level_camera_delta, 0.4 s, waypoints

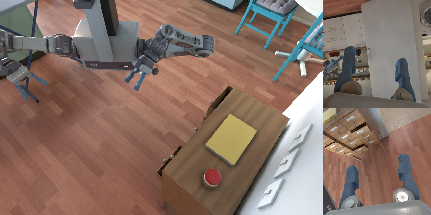R -494 641 516, 66 59 -46, -67 19 -72, 72. L -112 641 552, -57 53 -63, 54 -34 -77, 72. Base. Camera 836, 1 83 56, 100 -1 0

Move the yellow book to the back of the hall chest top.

R500500500500500500500 L500500500 B500500494
